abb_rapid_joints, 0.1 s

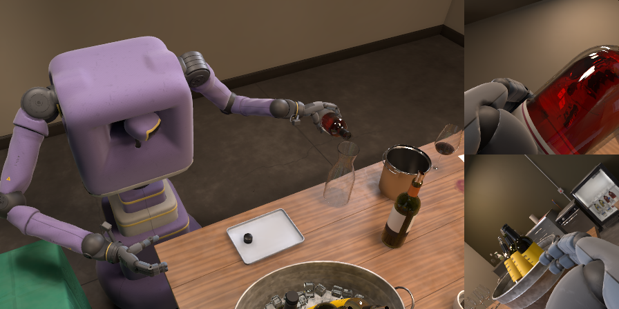R joints 51 37 -70 89 63 11 81, 579 -63 928, 11 99 -1, 99 -11 2, 83, tips 17 -12 104, 26 93 106, 7 93 106. L joints -15 31 43 122 -21 -67 74, 330 693 975, 41 58 -71, 2 -78 -63, 66, tips 17 4 106, 26 -77 107, 7 -77 107. Torso joints 316. Camera 1294 -176 1948, -66 32 -68, 43 90 0
T_ROB_R: MoveAbsJ [51.0,37.4,-70.5,88.7,62.8,11.4,81.0], vmax, fine, tool0;
T_ROB_R: g_MoveTo 82.6;
T_ROB_R: Set_thumb [17.1,-11.7,103.5];
T_ROB_R: Set_index [26.3,92.6,106.3];
T_ROB_R: Set_middle [7.2,92.6,106.3];
T_ROB_L: MoveAbsJ [-15.0,30.7,42.7,121.9,-20.6,-66.8,73.7], vmax, fine, tool0;
T_ROB_L: g_MoveTo 66.2;
T_ROB_L: Set_thumb [17.5,4.5,105.7];
T_ROB_L: Set_index [26.3,-77.3,107.3];
T_ROB_L: Set_middle [7.2,-77.4,107.3];
Set_torso [316.4];

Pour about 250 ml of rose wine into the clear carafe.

T_ROB_R: MoveAbsJ [51.1,37.5,-70.6,88.6,62.8,11.5,81.1], vmax, fine, tool0;
T_ROB_R: Set_thumb [17.0,-11.7,103.5];
T_ROB_R: Set_index [26.3,92.5,106.3];
T_ROB_R: Set_middle [7.2,92.8,106.2];
T_ROB_L: MoveAbsJ [-17.1,34.4,43.7,123.7,-18.1,-71.1,69.3], vmax, fine, tool0;
T_ROB_L: g_MoveTo 50.7;
T_ROB_L: Set_thumb [18.4,-35.5,105.7];
T_ROB_L: Set_index [26.3,-48.3,99.3];
T_ROB_L: Set_middle [7.2,-60.4,104.3];
